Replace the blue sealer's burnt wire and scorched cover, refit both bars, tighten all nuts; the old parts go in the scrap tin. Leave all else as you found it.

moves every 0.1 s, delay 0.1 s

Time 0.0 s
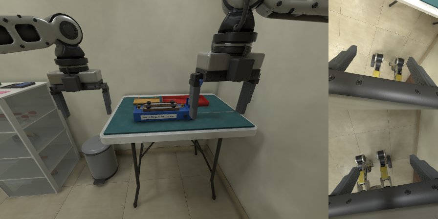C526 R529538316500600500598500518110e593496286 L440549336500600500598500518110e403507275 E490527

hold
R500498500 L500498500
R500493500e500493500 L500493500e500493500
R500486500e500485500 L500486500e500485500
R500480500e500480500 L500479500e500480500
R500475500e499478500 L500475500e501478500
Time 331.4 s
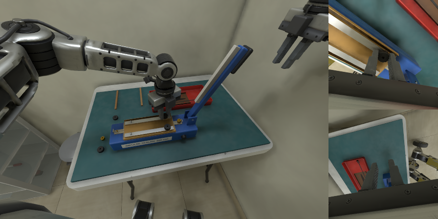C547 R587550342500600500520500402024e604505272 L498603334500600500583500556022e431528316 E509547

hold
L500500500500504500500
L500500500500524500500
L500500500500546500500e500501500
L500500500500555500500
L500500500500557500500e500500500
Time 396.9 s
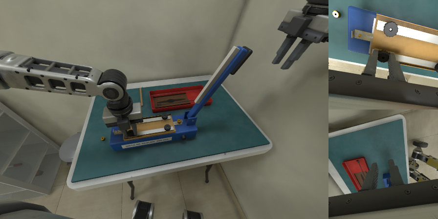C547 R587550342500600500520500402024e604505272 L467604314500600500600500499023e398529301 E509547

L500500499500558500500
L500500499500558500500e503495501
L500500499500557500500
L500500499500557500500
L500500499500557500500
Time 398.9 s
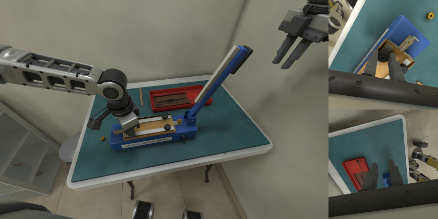C547 R587550342500600500520500402024e604504272 L467603314500600500450500587023e399525302 E509547

hold
hold
L501500500500500500510
hold
hold
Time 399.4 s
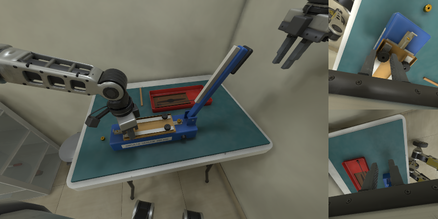C547 R587550342500600500520500402024e604504272 L467603314500600500453500588033e400525302 E509547

hold
L499500500500491500500
L500500500500469500500
L500500500500451500500
L500500500500445500500e500500500
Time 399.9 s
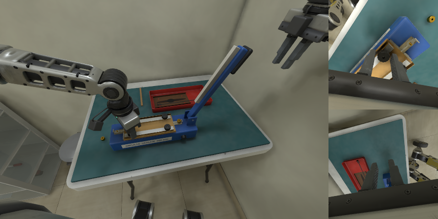C547 R587550342500600500520500402024e604504272 L467603314500600500421500562033e399526302 E509547

L500500500501444500500
L500500500501444500500
L500500500500444500500e500501500
L500500500500444500500
L500500500500444500500
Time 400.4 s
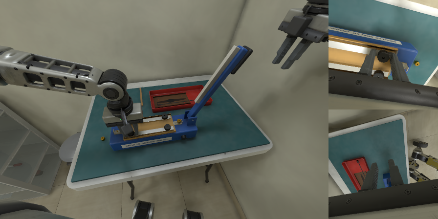C547 R587550342500600500520500402024e604505272 L467603314500600500407500462033e399527302 E509547

L500500500500443500500e500501500
L499500500500443500500
L500500500500444500500
L500500500500444500500e500501500
L500500500500444500500
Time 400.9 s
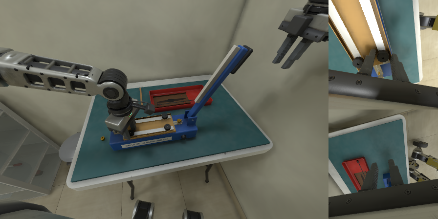C547 R587550342500600500519500402024e604504272 L467603314499600500488500401033e399527302 E509547

L500500500500444500500
L500500500500444500500e500500500
L500500500500443500500
L500500500500443500500
L500500500500444500500
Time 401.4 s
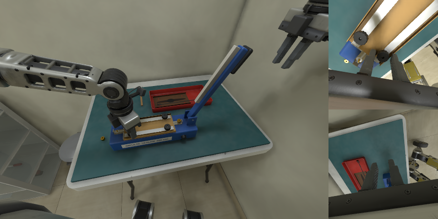C547 R587550342500600500520500402024e604504272 L467603314500600500581500441033e398529302 E509547

L500500500500444500500e500500500
L500500500500444500500
L500500500500444500500
L500500500500444500500e498502499
L500500500500444500500
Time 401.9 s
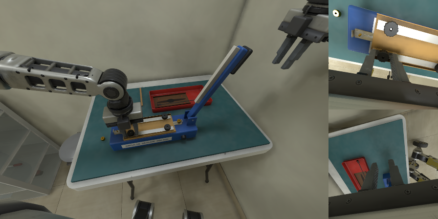C547 R587550342500600500519500402024e604504272 L467603314500600500591500541033e398530301 E509547

L500500500500444500500
L500500500500444500500e500500500
L500500500501452500500
L501500500501474500500
L500500500500492500500
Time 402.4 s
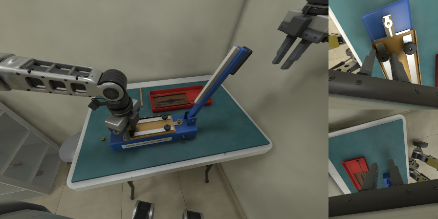C547 R587550342500600500520500402024e604505272 L467604314500600500529500596033e398531301 E509547

L500500500
hold
L500500500500501500467
hold
hold
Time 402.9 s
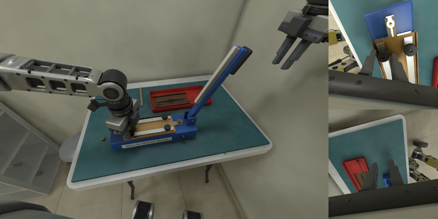C547 R587550342500600500520500402024e604505272 L467604314500600500528500596023e398531301 E509547

hold
L500500500500509500500
L500500500500532500500
L500500500500551500500
L500500500500557500500e500497500
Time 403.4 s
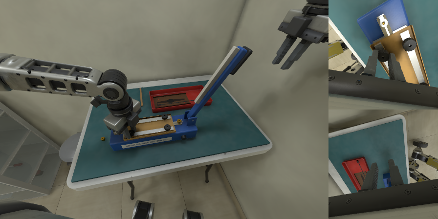C547 R587550342500600500520500402024e604505272 L467604314500600500566500576023e398531301 E509547

L500500500500558500500
L500500500500559500500e500497500
L500500500500559500500
L500500500500559500500e502495501
L500500500500559500500
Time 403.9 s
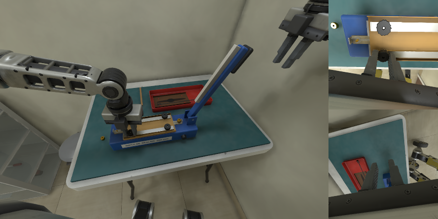C547 R587550342500600500520500402024e604504272 L467603314500600500597500476023e398529301 E509547

L500500500500559500500
L500500500500559500500
L500500500500559500500e503496501
L500500500500559500500
L501500500500559500500
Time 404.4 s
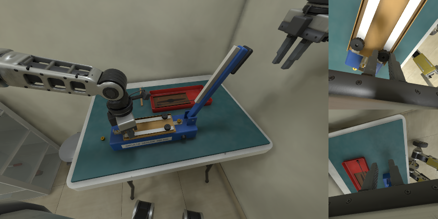C547 R587550342500600500519500402024e604504272 L466603314500600500522500402023e399527302 E509547

L501500500500559500500
L501500500500560500500e502497501
L501500500500560500500
L500500500500559500500
L500500499500559500500e501497500
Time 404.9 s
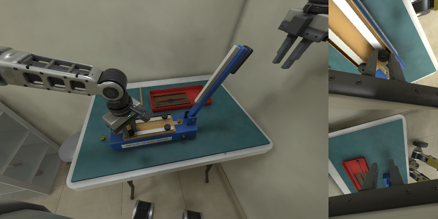C547 R587550342500600500520500402024e604504272 L467603314500600500422500437023e399527302 E509547

L500500499500559500500
L500500500500559500500
L500500500500559500500e500498500
L500500500500551500500
L500500500500529500500
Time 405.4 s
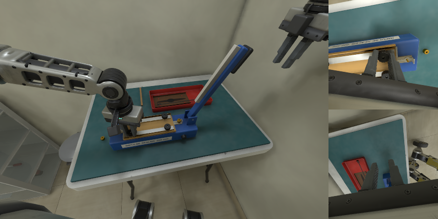C547 R587549342500600500520500402024e604504272 L467603314500600500406500535024e399525302 E509547

L500500500500511500500
hold
hold
L500500500500515500500
L500500500500526500500
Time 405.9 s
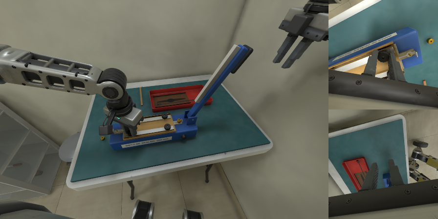C547 R587549342500600500520500402024e604504272 L467603314500600500413500550024e399526302 E509547

L500500500500520500500
hold
L500500500500502500500
hold
L500500500500501500510
